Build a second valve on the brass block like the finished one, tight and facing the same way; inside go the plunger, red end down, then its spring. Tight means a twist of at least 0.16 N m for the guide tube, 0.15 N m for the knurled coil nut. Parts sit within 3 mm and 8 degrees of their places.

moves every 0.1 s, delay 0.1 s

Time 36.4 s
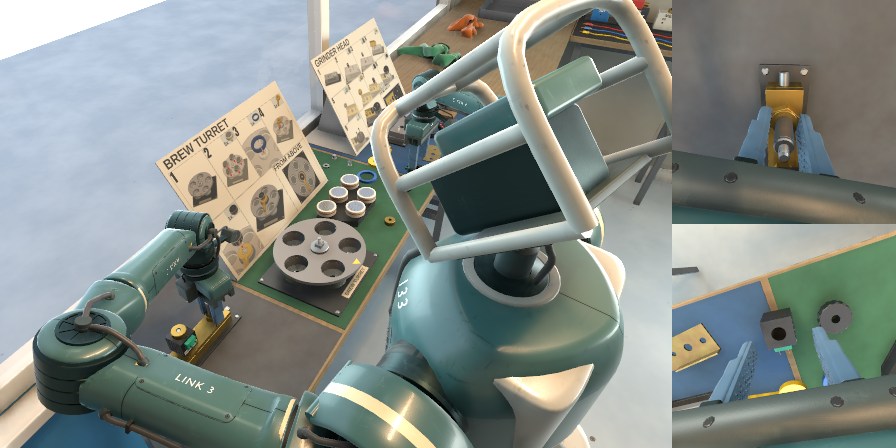C541 R558674516499600500447500415058e606619458 L444681389500600499571499430026e437605317

L500500500500555500500
L500500500500556500500
L500500500500556500500
L500500500499556500500
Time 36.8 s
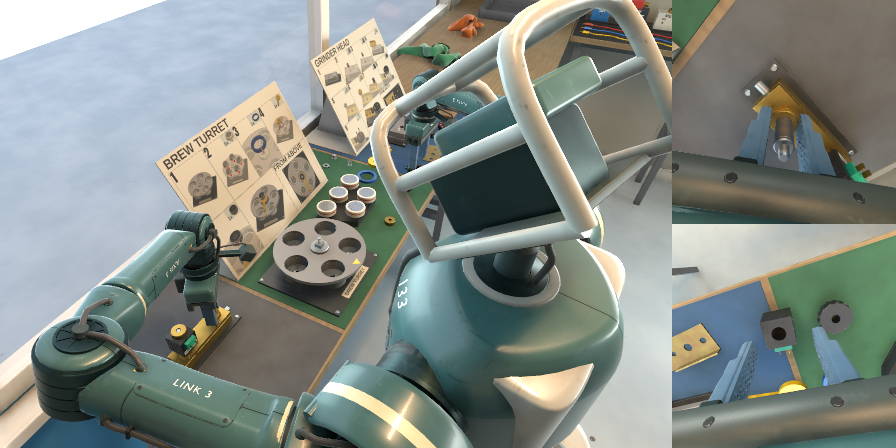C541 R558674517499600500447500415058e606619458 L444681389500600499501499400026e436607316

L500500500499555500500
L500500500499555500500e500501500
L500500500499555500500
L500500500499556500500
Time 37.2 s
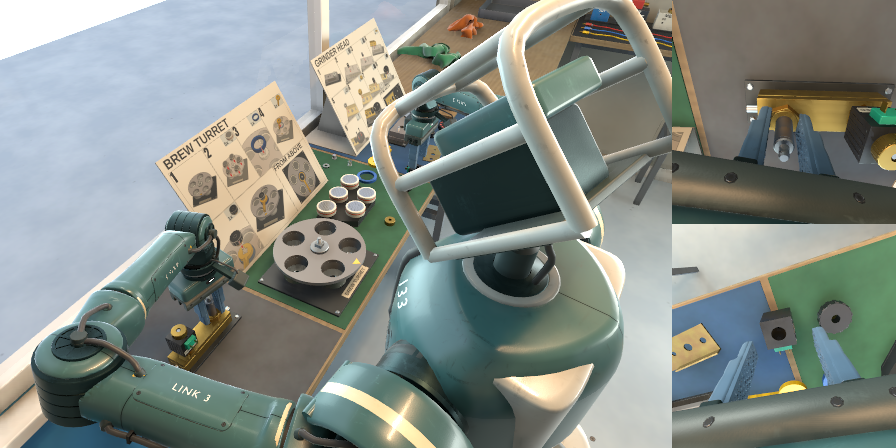C541 R558674517499600500447500415058e606619458 L444681389500600500429500430026e436609316

L500500500499556500500
L500500500498555500500
L500500500498555500500
L500500500499555500500e500500500
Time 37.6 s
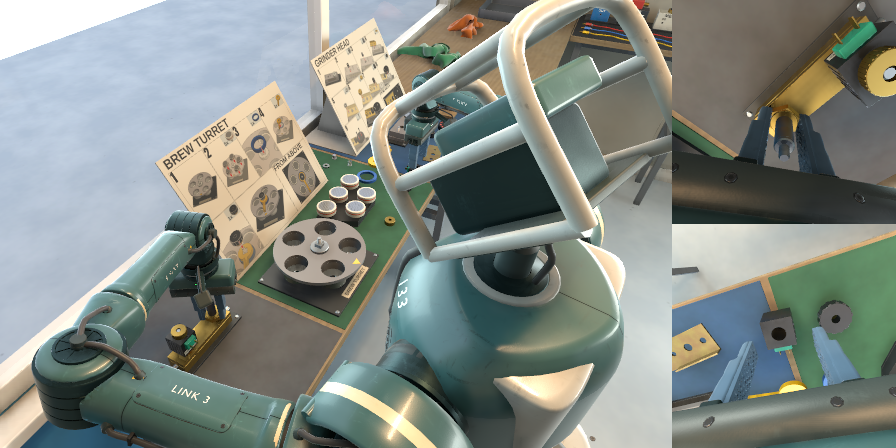C541 R558674517499600500447500415058e606619458 L444681389500600499400500503027e436610316

L500500500499556500500
L500500500499556500500
L500500500499556499500
L499500500499556499500
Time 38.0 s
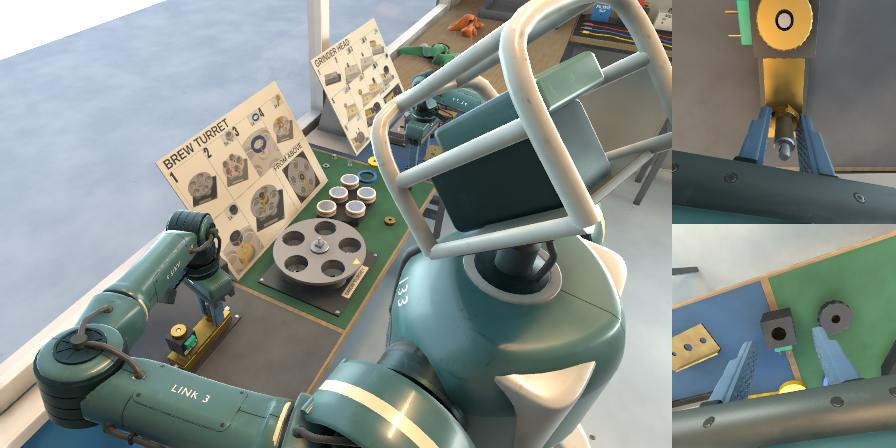C541 R558674517499600500447500415058e606618458 L444681389500600499432501573026e436611316

L499500500499555499500
L499500500499555500500
L499500500499555500500e500500499
L499500500499556500500
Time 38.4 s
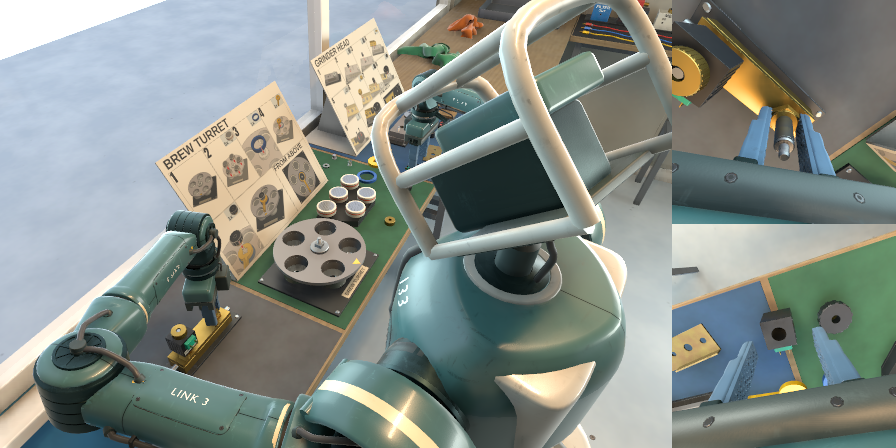C541 R558674517499600500447500415058e606618458 L444681389500600499505501600026e436612316

L499500500499556500500
L499500500499556500500
L499500500499552500500
L499500500499533500500
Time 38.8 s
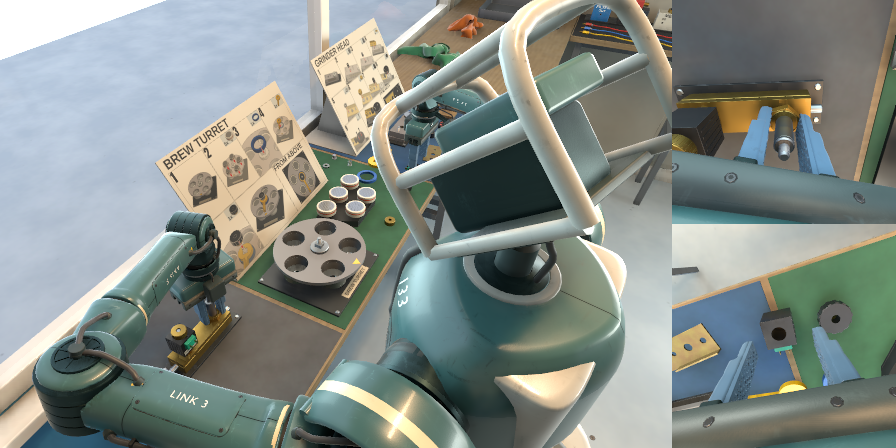C541 R558674517499600500447500415058e606618458 L444681389500600500576500565026e436613315

hold
L499500500499502500500
hold
hold
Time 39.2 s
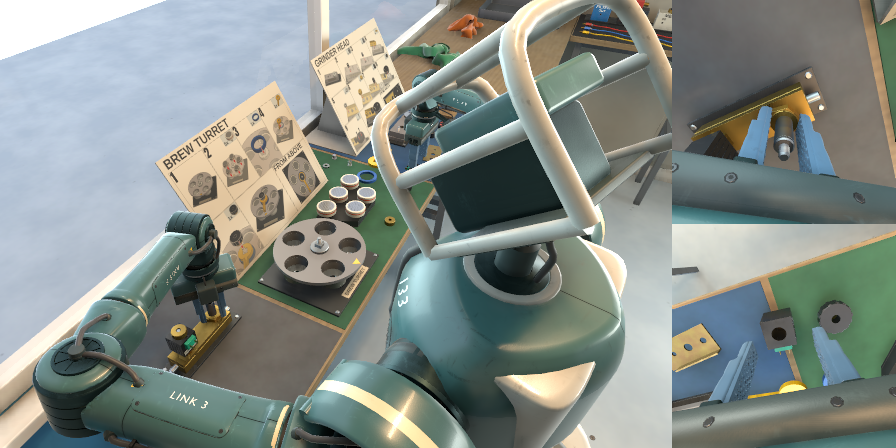C541 R558674517499600500447500415058e606618458 L444681389500600500592500540026e436613315

L500500500500500500514
L500500500500500500511
hold
L500500500499499500500
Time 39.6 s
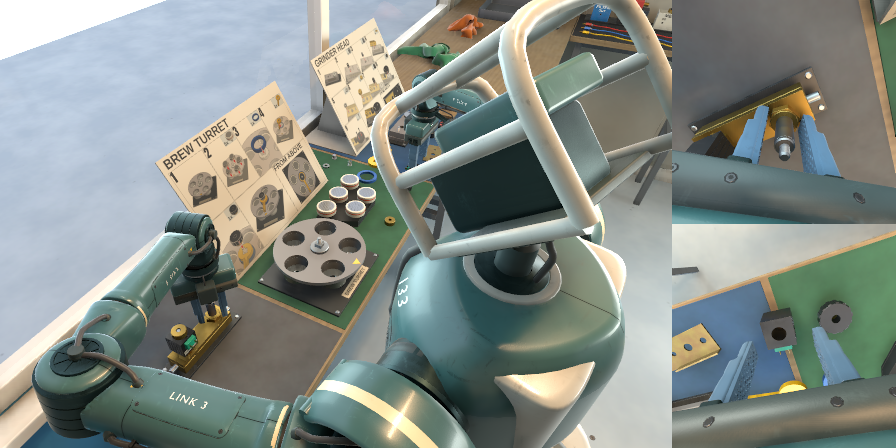C541 R558674517499600500447500415058e606618458 L444681389500600500592500539037e436613315

L500500500499496500500
L500500500500477500500e501495503
L500500500500457500500
L500500500500447501500
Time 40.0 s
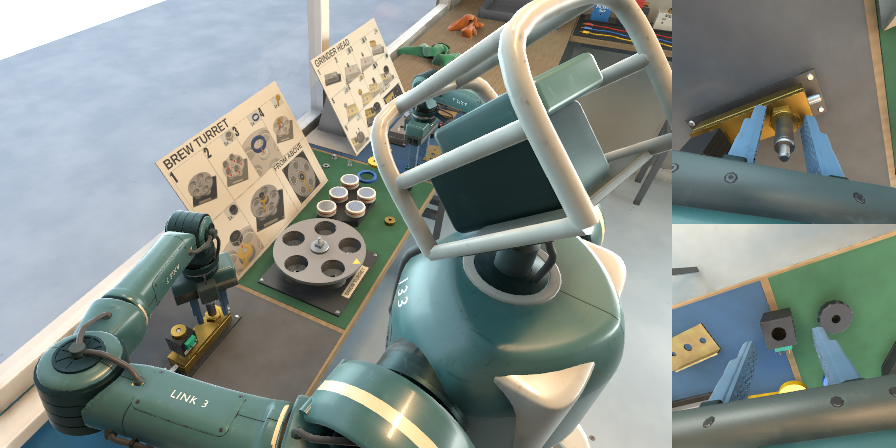C541 R558674517499600500447500415058e606619458 L444681389500600499586501551037e436612316

L500500500500445501500
L500501500501445500500
L500500500501444500500
L500500500500444500500
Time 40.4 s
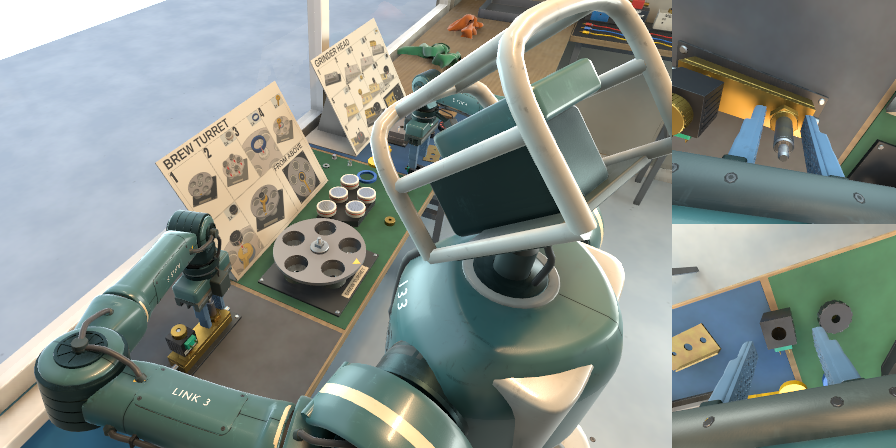C541 R558674517499600500447500415058e606619458 L444681389499600499525501597037e436612316

L500500500500444500500
L500500500500444500500e500497499
L500500500501444500500
L500500500501444501500
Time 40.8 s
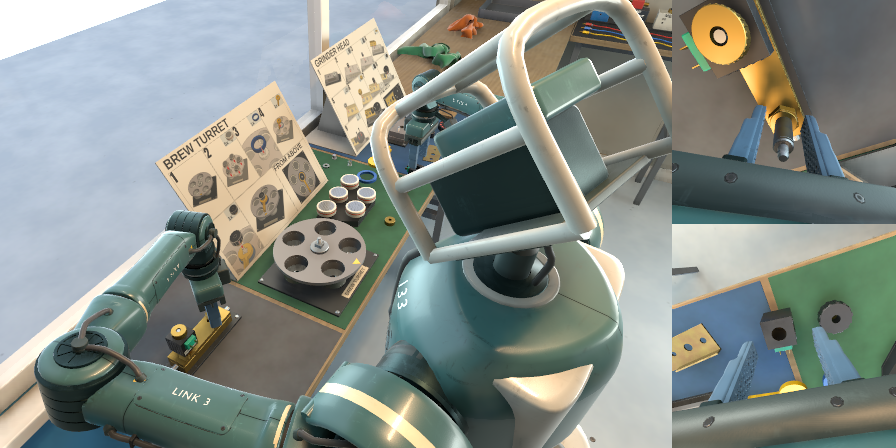C541 R558674517499600500447500415058e606619458 L444681389500600498447502585037e436611316

L500501500500445500500
L500500500500445500500e501494502
L500499500500444500500
L500499500500444500500
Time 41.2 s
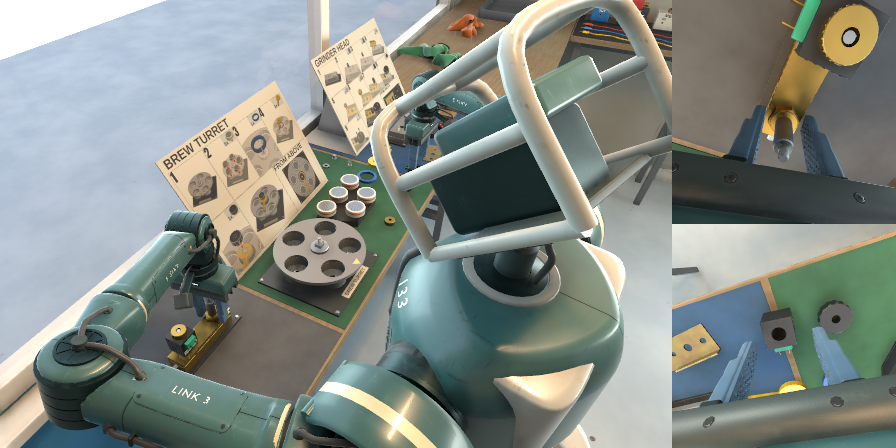C541 R558674517499600500447500415058e606619458 L444681389500600499402501521037e436610316

L500500500500444500500
L500500500500444501500
L500500500500445501500
L500500500500445500500
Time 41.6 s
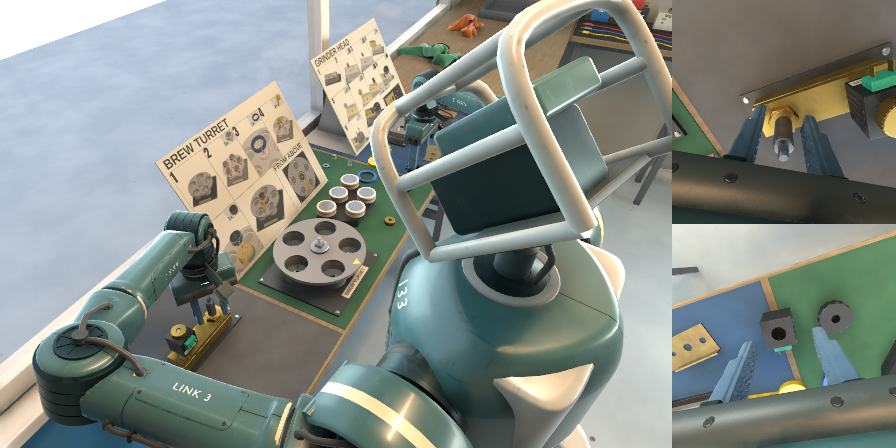C541 R558674517499600500447500415058e606619458 L444681389500600499418500443037e436609316

L500500500501444500500
L500500500501444500500e501493502
L500500500500445500500
L500499501500444500500
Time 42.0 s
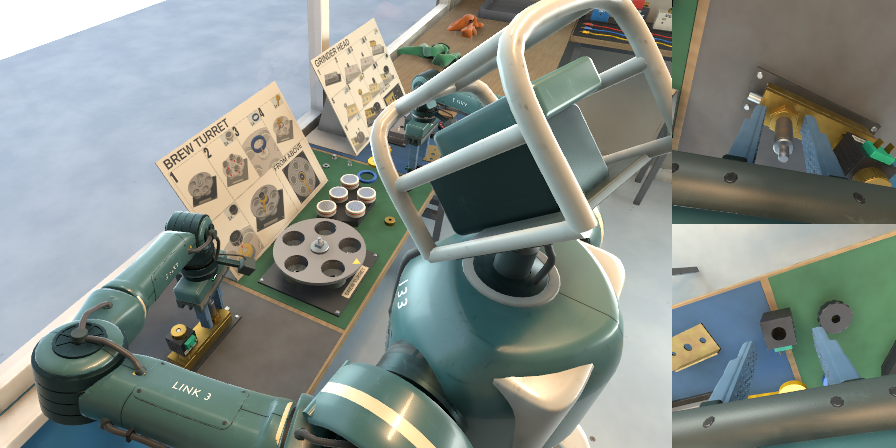C541 R558674517499600500447500415058e606619458 L444681389500600500483500401037e436608316

L500500500500444500500
L500500500500444500500
L500500500500448500500
L500500500500466500500
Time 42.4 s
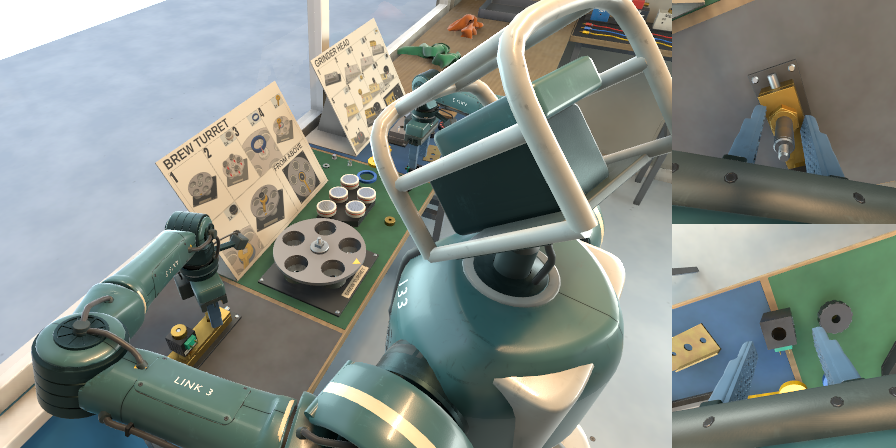C541 R558674517499600500447500415058e606619458 L444681389500600499559499419037e437606317

hold
L501500500500498500500
L500500500500500500481
hold
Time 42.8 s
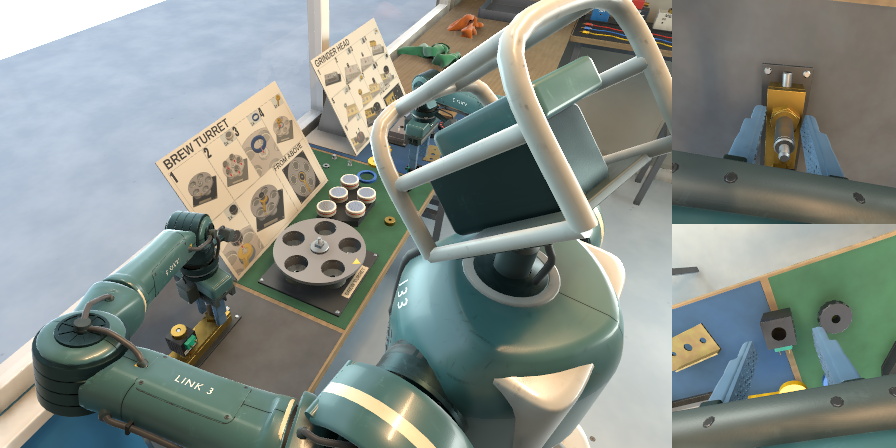C541 R558674517499600500447500415058e606619458 L444681389500600499581500441037e437605317

hold
hold
L500500500500504500500
L500500500500523500500
